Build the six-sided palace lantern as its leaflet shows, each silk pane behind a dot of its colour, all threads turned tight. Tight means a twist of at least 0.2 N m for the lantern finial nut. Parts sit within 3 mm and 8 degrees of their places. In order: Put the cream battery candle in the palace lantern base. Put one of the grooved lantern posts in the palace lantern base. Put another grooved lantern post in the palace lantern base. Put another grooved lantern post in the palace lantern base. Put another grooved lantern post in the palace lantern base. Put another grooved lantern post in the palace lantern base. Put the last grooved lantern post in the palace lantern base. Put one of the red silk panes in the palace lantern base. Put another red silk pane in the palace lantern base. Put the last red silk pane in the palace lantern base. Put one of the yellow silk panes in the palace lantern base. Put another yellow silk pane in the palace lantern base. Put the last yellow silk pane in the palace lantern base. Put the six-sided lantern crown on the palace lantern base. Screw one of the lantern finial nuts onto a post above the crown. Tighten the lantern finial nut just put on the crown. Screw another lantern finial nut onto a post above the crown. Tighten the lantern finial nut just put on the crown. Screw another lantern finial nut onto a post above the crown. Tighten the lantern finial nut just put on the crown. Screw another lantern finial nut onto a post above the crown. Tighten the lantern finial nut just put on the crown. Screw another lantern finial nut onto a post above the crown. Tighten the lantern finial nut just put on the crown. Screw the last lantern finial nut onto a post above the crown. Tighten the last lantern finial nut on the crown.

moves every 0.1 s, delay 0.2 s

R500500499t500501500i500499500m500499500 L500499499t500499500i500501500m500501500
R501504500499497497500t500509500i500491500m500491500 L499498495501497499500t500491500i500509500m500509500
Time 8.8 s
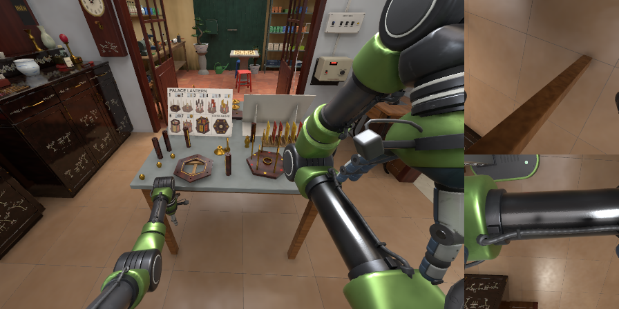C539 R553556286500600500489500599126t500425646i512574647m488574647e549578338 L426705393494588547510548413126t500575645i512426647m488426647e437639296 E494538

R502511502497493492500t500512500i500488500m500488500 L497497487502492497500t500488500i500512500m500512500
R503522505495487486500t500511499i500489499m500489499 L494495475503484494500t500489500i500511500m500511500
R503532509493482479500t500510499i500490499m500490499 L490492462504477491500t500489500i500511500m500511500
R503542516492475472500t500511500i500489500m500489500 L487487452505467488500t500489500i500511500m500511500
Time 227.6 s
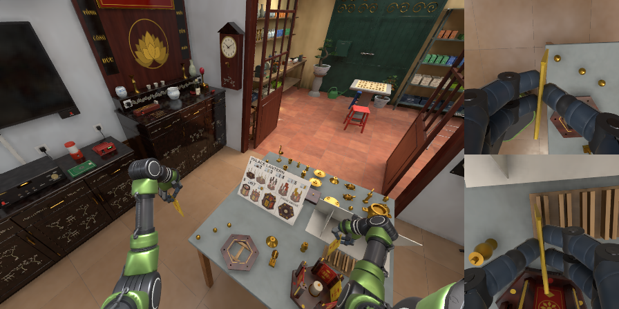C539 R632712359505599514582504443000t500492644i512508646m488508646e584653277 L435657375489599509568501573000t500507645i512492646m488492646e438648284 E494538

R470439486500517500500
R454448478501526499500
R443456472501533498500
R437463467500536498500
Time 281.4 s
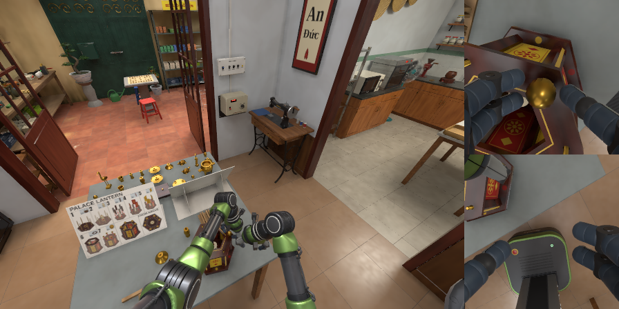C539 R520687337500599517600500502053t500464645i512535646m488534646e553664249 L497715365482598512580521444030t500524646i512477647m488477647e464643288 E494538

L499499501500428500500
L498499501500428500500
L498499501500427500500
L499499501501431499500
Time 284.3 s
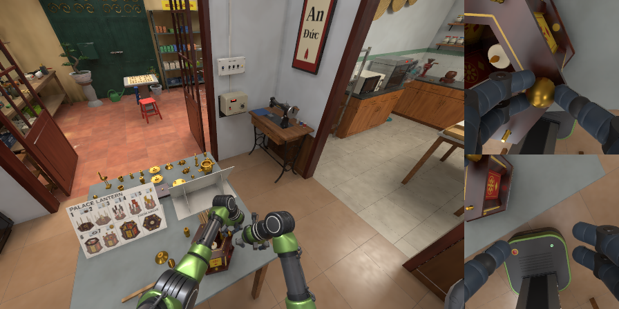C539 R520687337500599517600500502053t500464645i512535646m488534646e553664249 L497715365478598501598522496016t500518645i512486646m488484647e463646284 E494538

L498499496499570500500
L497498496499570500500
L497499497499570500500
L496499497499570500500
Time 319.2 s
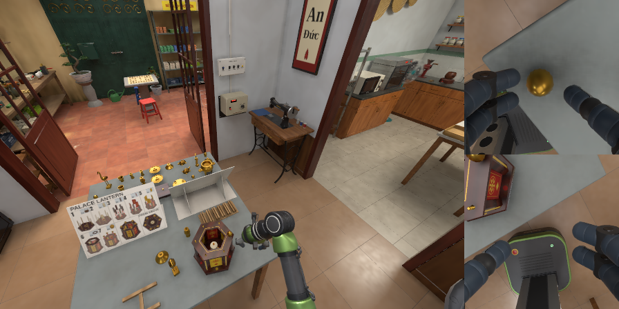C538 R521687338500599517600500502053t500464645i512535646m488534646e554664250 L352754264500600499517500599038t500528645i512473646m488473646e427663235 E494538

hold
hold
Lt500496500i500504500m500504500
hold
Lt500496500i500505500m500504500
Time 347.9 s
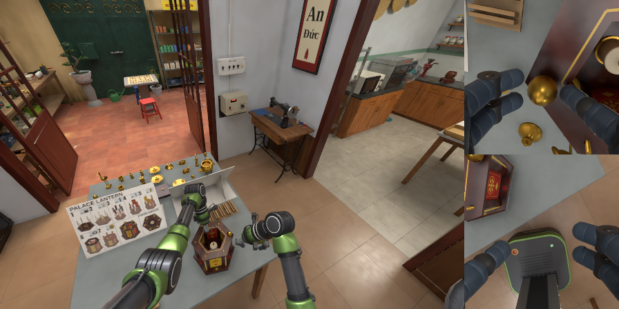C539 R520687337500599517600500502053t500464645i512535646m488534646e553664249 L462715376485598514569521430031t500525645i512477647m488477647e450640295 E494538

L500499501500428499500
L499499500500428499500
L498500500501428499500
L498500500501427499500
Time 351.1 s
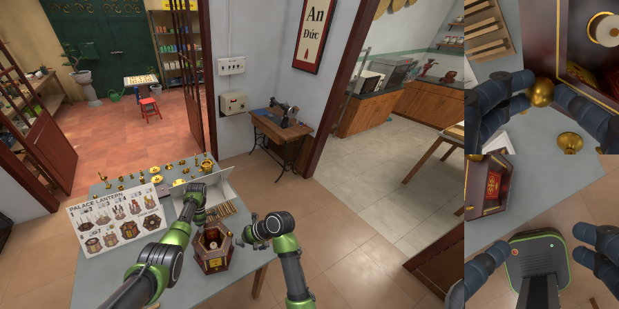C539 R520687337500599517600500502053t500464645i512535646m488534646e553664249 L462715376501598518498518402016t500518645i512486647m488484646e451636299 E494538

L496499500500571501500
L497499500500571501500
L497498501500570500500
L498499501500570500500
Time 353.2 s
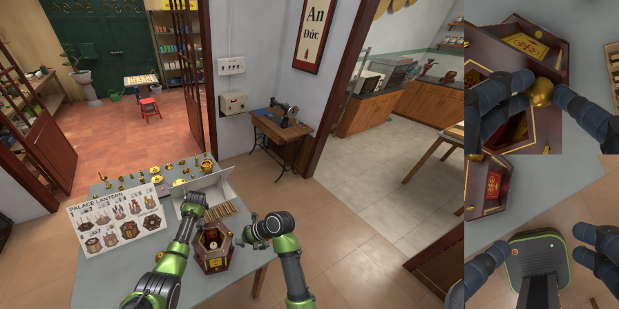C539 R520687337500599517600500502053t500464645i512535646m488534646e553664249 L461715377501598482493518598017t500518645i512485647m488483647e451649284 E494538

L499499498499457499500t500503500i500496500m500496500
L498500498499443500500t500505500i500494500m500496500
L498500497500433501500t500503500
L498499497500430501500
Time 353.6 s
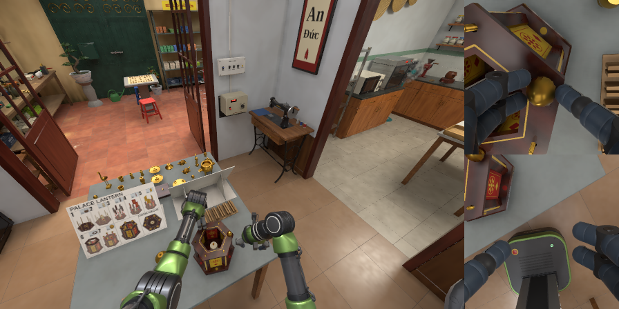C538 R520687337500599517600500502053t500464645i512535646m488534646e553664249 L461715377509598483459519589025t500522645i512481647m488479647e452647286 E494538

L499499497500429501500
L499499497499429501500
L499499497499429501500
L500499497499429501500
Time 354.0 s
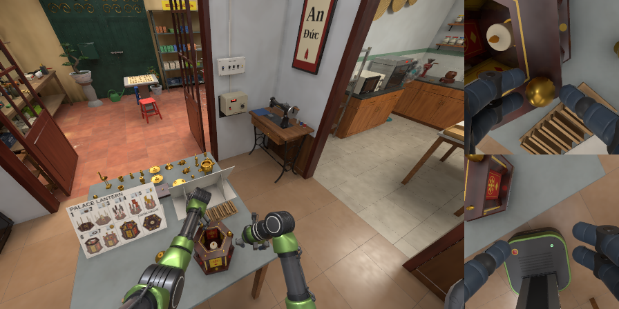C539 R520687337500599517600500502053t500464645i512535646m488534646e553664249 L461715376519598494406519529030t500524645i512477647m488477647e454644290 E494538

L501499497499429501500
L501499497499429501500
L501498497499429500500
L501498498499429500500
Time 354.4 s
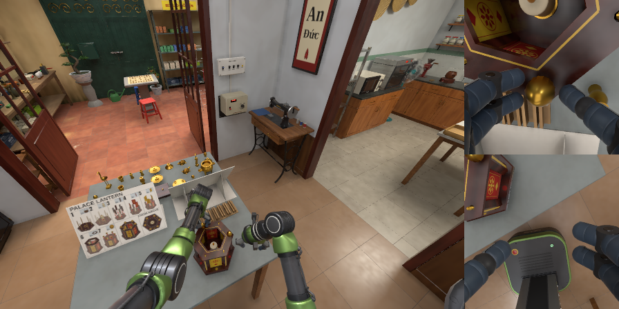C539 R520687337500599517600500502053t500464645i512535646m488534646e553664249 L461715376517598508412519457030t500524645i512477647m488477647e454640295 E494538

L501499498499430500500
L501499499499430500500
L501499498499429500500
L501498499499429500500
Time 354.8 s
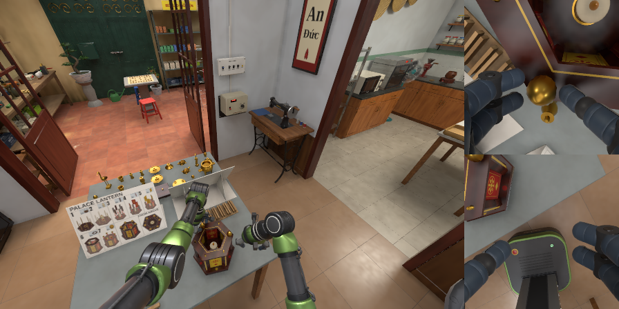C539 R520687337500599517600500502053t500464645i512535646m488534646e553664249 L462715376503598518485518403030t500524645i512477647m488477647e452636300 E494538

L501498499499429499500
L501499500499429498500
L501499501499429498500
L500499501499429497500
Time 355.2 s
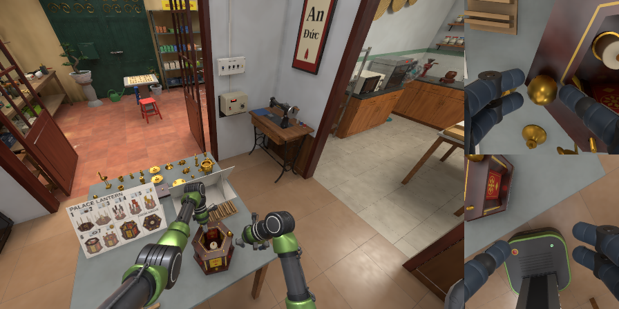C539 R520687337500599517600500502053t500464645i512535646m488534646e553664249 L462715376488598513563518425030t500524645i512477647m488477647e450638297 E494538

L499498501499429497500
L499498500500433497500
L500498499500453498500
L500499499
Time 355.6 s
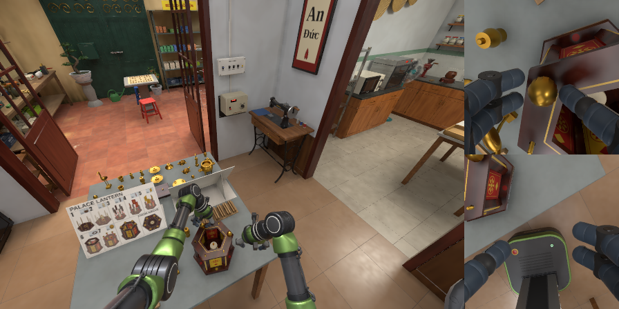C539 R520687337500599517600500502053t500464645i512535646m488534646e553664249 L462715377484599501598516488030t500524645i512477647m488477647e448642293 E494538

hold
hold
hold
L501500498501500500500t500496500i500505500m500505500
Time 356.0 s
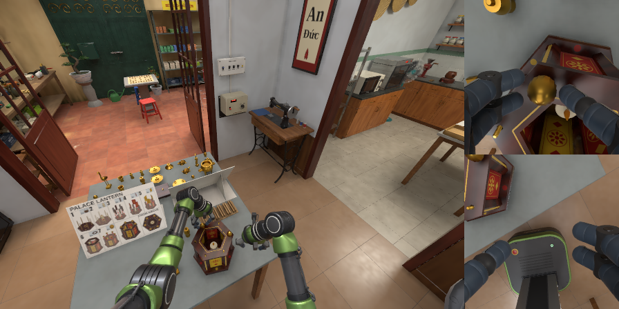C538 R520687337500599517600500502053t500464645i512535646m488534646e553664249 L462715377487599495595514529030t500524645i512477647m488477647e447646289 E494538

L502500498t500495500m500506500
Lt500495500i500506500m500506500
Lt500495500i500506500m500506500
Lt500495500i500506500m500501500
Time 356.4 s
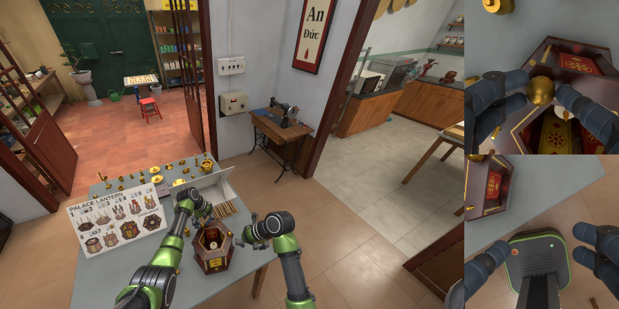C539 R520687337500599517600500502053t500464645i512535646m488534646e553664249 L462715377487599496595514529022t500520645i512481647m488481647e448646288 E494538

Lt500499500i500501500m500503499
Lt500488495i500509496m500511496
L500499499500502500500t500478489i500518492m500520492
L500499499500511500500t500474486i500521490m500523490
L501498499501524501500
L500498498501543501500t500475487i500522490m500523490
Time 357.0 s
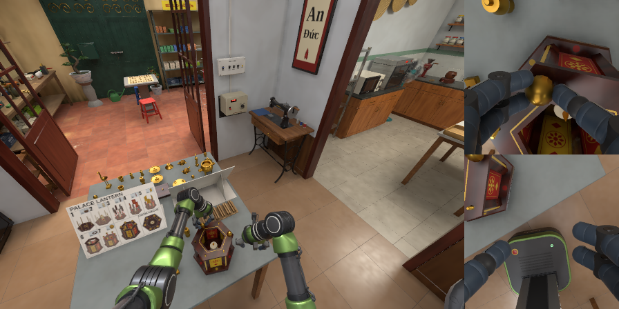C539 R520687337500599517600500502053t500464645i512535646m488534646e553664249 L463715377487599496595514528015t500516645i512485647m488483647e448646288 E494538

L500498498500558501500t500474486i500523489m500525489
L500498498500567500500t500473485i500525488m500526488
L499498498500571500500
L499498498500572500500
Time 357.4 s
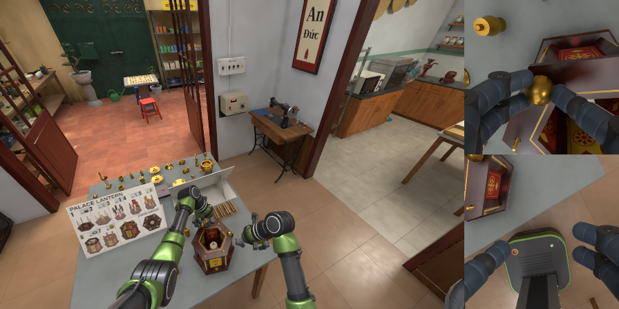C538 R520687337500599517600500502053t500464645i512535646m488534646e553664249 L463715377485599503598515486014t500516644i512485647m488484647e448643292 E494538

L499498498499572500500
L499498498499571501500
L498498498499571501500
L498499498499572501500
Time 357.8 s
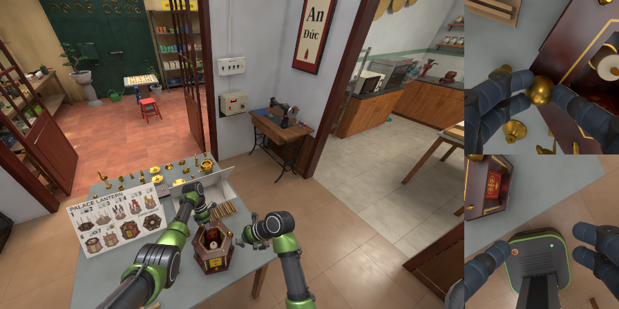C538 R520687337500599517600500502053t500464645i512535646m488534646e553664249 L462715376493599514545515412014t500516644i512485646m488484647e451634302 E494538

L498501498499572501500
L498503499500572501500
L498505499500570501500
L499505499500559501500
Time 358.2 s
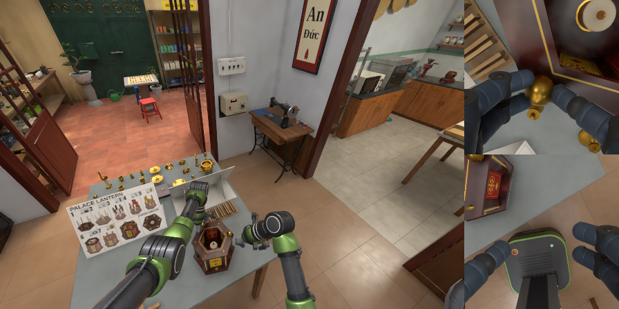C539 R520687337500599517600500502053t500464645i512535646m488534646e553664249 L462716376504599514473515405014t500516644i512485646m488484647e453632303 E494538

L499505499500546502500
L500504498500536502500
L500504498500532501500
L500504498500531501500
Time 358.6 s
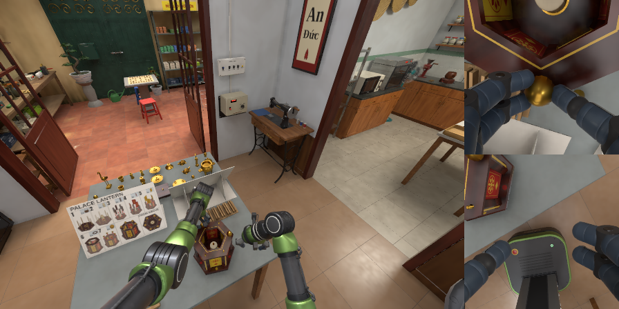C538 R520687337500599517600500502053t500464645i512535646m488534646e553664250 L461716377512599507414515451014t500516644i512485646m488485646e455637298 E494538

L500504498500531500500
L500504498500531501500
L500504499500531501500
L500504499500532501500
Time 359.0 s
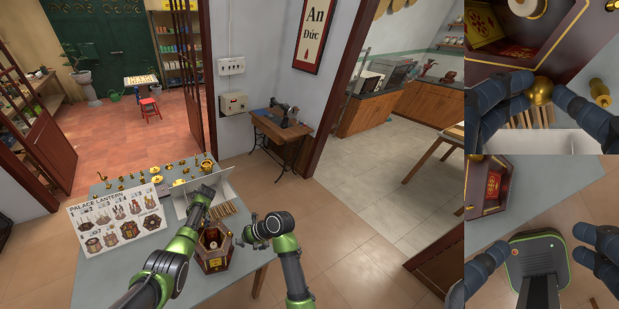C538 R520687337500599517600500502053t500464645i512535646m488534646e553664249 L461716377514599502402514486014t500516644i512485646m488485646e455641294 E494538

L500504499500532500500
L500504498500532500500
L500504498500529500500
L500501498500521500500
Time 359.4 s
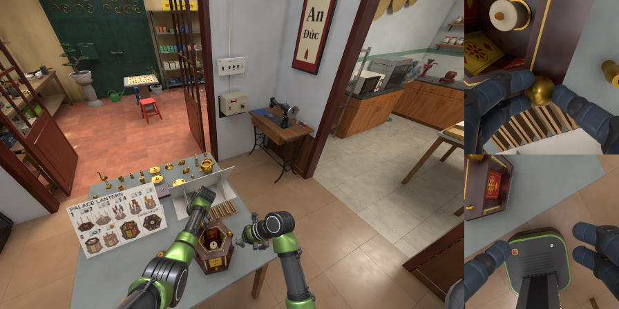C538 R520687337500599517600500502053t500464645i512535646m488534646e553664249 L461716377513599498403514518014t500516644i512485646m488485646e455643291 E494538

L500499498
hold
hold
L499499497
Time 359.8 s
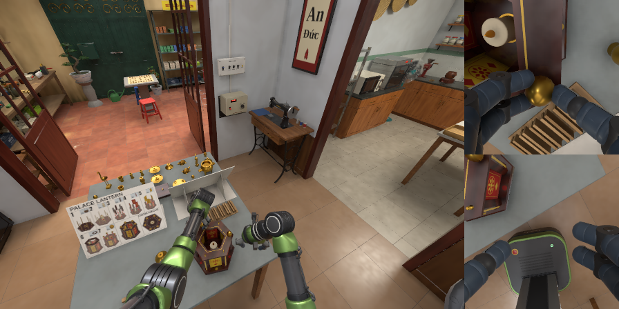C539 R520687337500599517600500502053t500464645i512535646m488534646e553664249 L461716377513599494411514543014t500516644i512485646m488485646e454645288 E494538

hold
hold
L499502498500512500500
L498504498500522500500
L498504498500530500500
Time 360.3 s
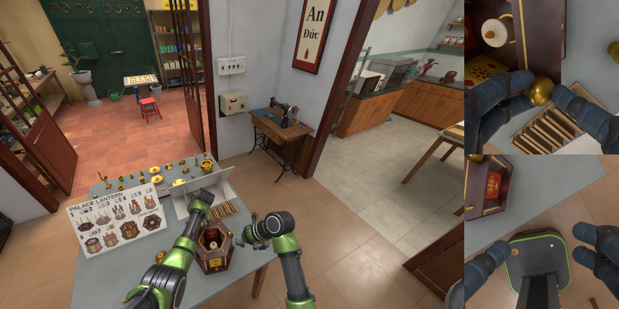C539 R520687337500599517600500502053t500464645i512535646m488534646e553664249 L461716377512599494411514544014t500516644i512485646m488485646e454646287 E494538

L498504498500533500500
L499504498500534501500
L499504498500534501500
L499504498500533500500t500473487i500525488m500524489
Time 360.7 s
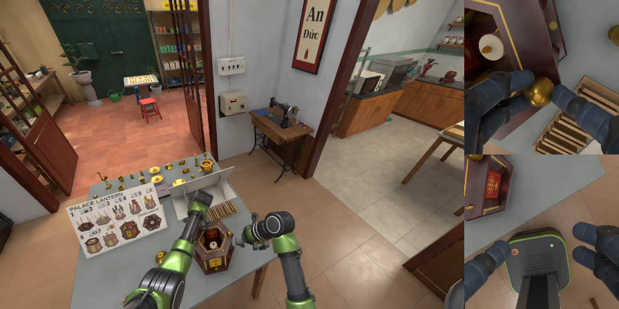C538 R520687337500599517600500502053t500464645i512535646m488534646e553664249 L461716377510599491428514568014t500516644i512485646m488485646e453647286 E494538

L499503498500531500500
L499500498500523500500
L499499499500496500500
hold
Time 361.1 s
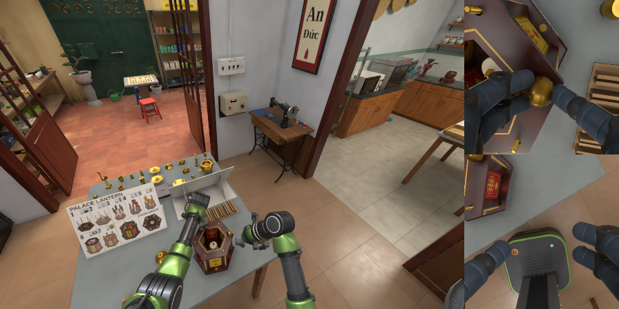C538 R520687337500599517600500502053t500464645i512535646m488534646e553664249 L461716377505599487462514591014t500516644i512485646m488485646e452649283 E494538

hold
hold
hold
Lt500479491i500519491m500519492
